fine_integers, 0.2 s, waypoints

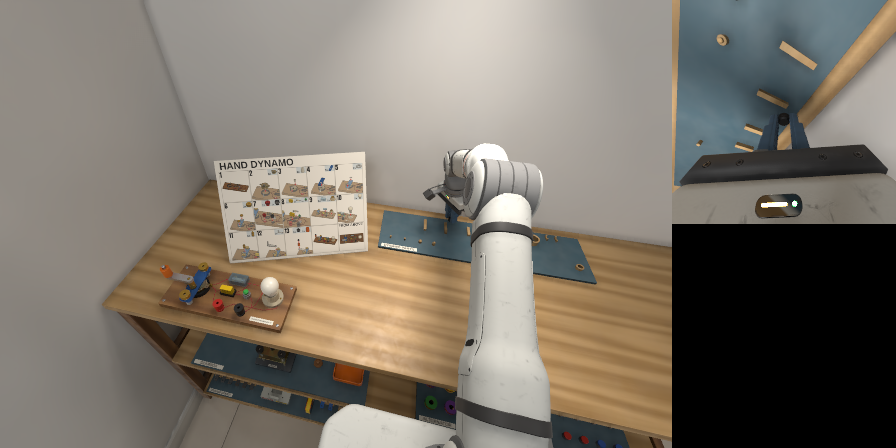R 791 -34 44, 12 -16 -98, 81 58 0, 16. Base. Camera 4 168 730, 69 16 -71, 23 -97 0
79057,-3380,4365,13534,26301,-1387,1567,0,0,0

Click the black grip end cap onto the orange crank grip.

76673,262,6929,12950,26577,-1330,6,2,2,0
